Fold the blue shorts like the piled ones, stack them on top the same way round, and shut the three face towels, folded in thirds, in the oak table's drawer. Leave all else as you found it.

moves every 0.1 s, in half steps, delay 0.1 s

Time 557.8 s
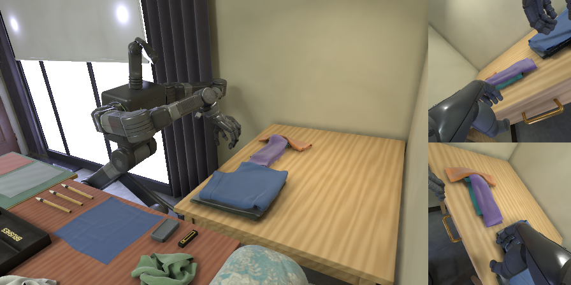C523 R501626537483598501598518495037t515521624i521573625m504572626r488573622l473576609e430580481 L509644592529595488412531536042t515482624i521425625m504424625r487424622l473422609e496600683

L466566473491514482500
L468566478490512480500
L474562482488510475500
L475560486484506470500
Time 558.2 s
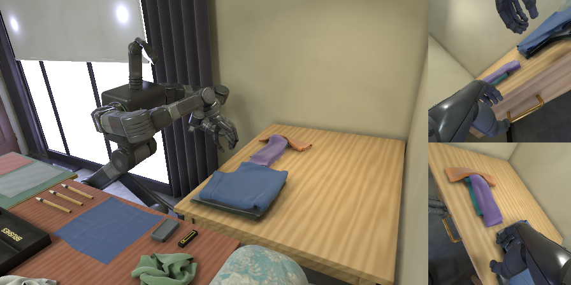C523 R501626537483598501598517495037t515521624i521573625m504572626r488573622l473576609e430580481 L503657587538590480420543542042t515482624i521425625m504424625r487424622l473422610e497610678

L479556489481506469500e485564484
L482550492481504467500e485556482
L489542494481504467500e485550482
L495532493481502467500e485546482
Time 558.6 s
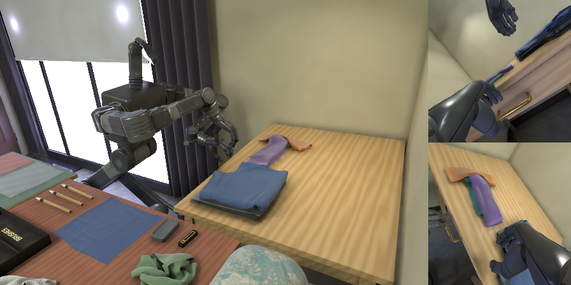C523 R501626537483598501598517495037t515521624i521573625m504572626r488573622l473576609e429580481 L500669584556576468434564538042t515482624i521425625m504424625r487424622l473423610e493625674

L502522493485502472500
L504512494488500479500
L503506497493500488500
hold
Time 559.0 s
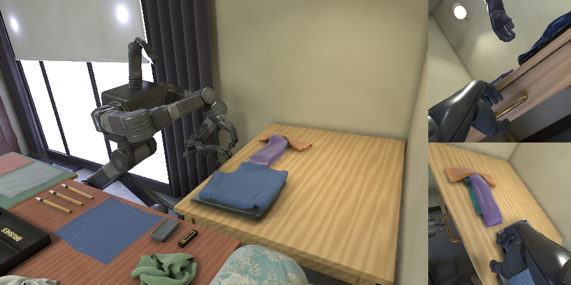C523 R501626537483598501598517495037t515521624i521573625m504572626r488573622l473576609e430580481 L500673583567563461445577532042t515482624i521425625m504424625r487424622l473423610e491630672

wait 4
L500498500
hold
hold
L502500493498500494500t500498500i500502500m500501500r500502500l500501500
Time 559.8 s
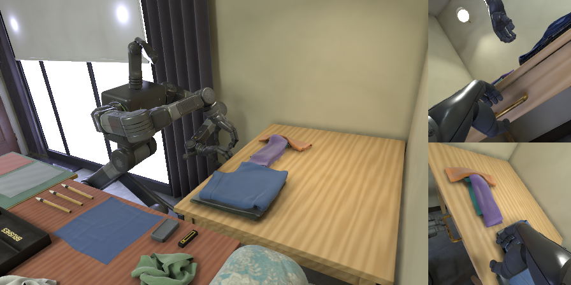C523 R501626537483598501598517495037t515521624i521573625m504572626r488573622l473576609e430580481 L501673582568561460447579531042t515482624i521425625m504424625r487424622l473423610e491631672

L503504486495500491500t501491499i499505499m500503499r500504500l500504500
L509510479492500486500t500496500i500503500m500504500l500503500
L513512478492500484500t501489498i500506499m500504499r500503500l500503500
L520514479492500486500t499501500i500501500m500501500l500501500
